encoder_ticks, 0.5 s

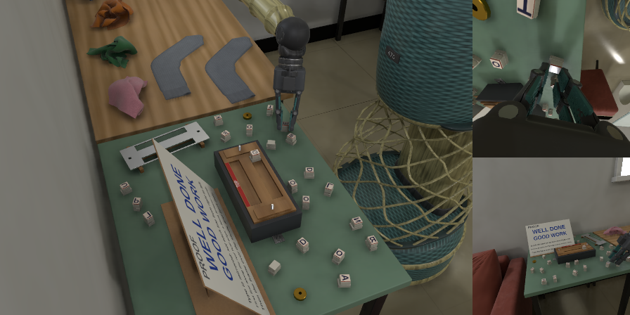R joints 93 40 85 135 74 65 -144, 538 37 42, 20 38 -90, -88 47 0, 19. Torso joints 478. Camera 973 863 822, -24 -67 -70, -94 35 -2
3104,2506,3014,3580,2894,2788,412,19,478

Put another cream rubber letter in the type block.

3124,2485,3041,3561,2943,2823,470,0,478
